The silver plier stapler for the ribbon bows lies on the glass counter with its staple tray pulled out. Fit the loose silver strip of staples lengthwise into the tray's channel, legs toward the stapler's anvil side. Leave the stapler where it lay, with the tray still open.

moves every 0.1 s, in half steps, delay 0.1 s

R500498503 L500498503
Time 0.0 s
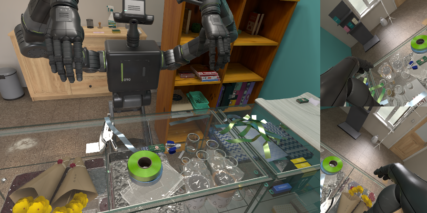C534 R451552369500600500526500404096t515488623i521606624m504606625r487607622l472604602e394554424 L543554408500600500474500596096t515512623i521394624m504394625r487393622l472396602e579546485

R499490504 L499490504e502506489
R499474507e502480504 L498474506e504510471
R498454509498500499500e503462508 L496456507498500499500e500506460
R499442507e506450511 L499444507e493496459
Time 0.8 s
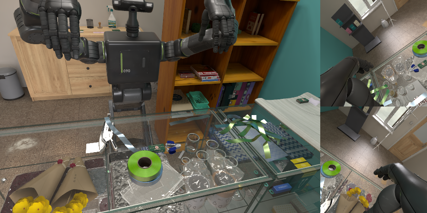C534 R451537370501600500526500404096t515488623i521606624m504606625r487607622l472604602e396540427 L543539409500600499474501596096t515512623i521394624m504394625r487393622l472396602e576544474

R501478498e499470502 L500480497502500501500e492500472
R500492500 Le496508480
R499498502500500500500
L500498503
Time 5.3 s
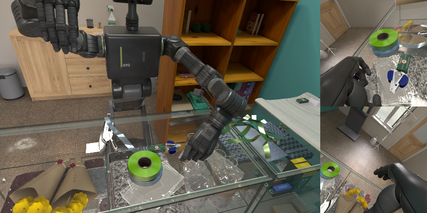C534 R451534369500600500526500404096t515488623i521606624m504606625r487607622l472604602e395537427 L531621365470594517549500587029t516484607i516422608m506456574r490460566l479461560e563591453

hold
hold
L500496503
L499494504
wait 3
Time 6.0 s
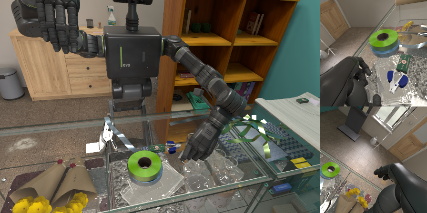C534 R451534369500600500526500404096t515488623i521606624m504606625r487607622l472604602e395537427 L531621365470594517549500587029t516484607i516422608m506456574r490460566l479461560e563591453

L493504505
L488510505
L485514505
L488514505
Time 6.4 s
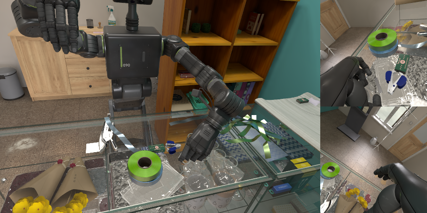C534 R451534369500600500526500404096t515488623i521606624m504606625r487607622l472604602e395537427 L529623366470594517549500587029t516484607i516422608m506456574r490460566l479461560e563593454

L490514505e502504501
L496514505
L500510503
L500508503
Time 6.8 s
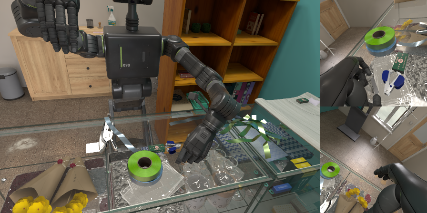C534 R451534369500600500526500404096t515488623i521606624m504606625r487607622l472604602e395537427 L528626366470594517549500587029t516484607i516422608m506456574r490460566l479461560e564594454

hold
hold
Lt500498500i500503500
Lt501495500i501505500
hold
